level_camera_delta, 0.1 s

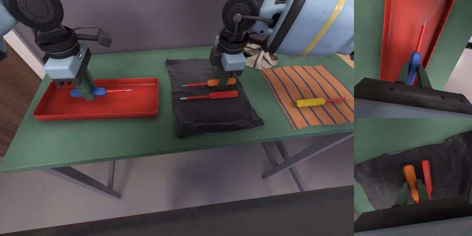R 135 349 371, 0 100 3, 12 3 -99, 22. L -232 312 295, -1 100 -1, 8 -1 -100, 22. Base. Head -7 56. Camera 381, 0 83 56, 100 0 0

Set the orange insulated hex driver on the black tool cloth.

R500513501497500500496 L500500500500500500487 B500500500
